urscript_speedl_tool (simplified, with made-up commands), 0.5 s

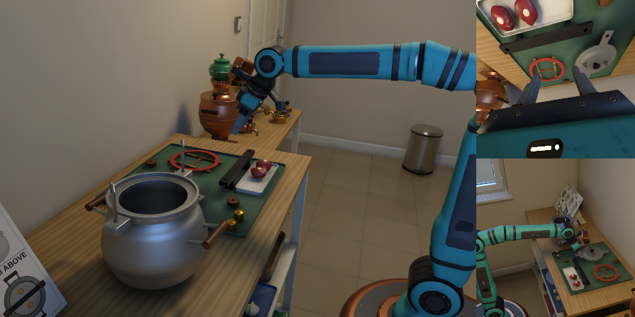R 19 408 1122, -38 92 15, -34 1 -94, 62. Camera 601, 2 42 91, 100 -4 0

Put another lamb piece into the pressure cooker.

speedl(in_tool([0.140, -0.152, 0.065, 0.01, -0.14, 0.09]), a=5)
rq_move(110)
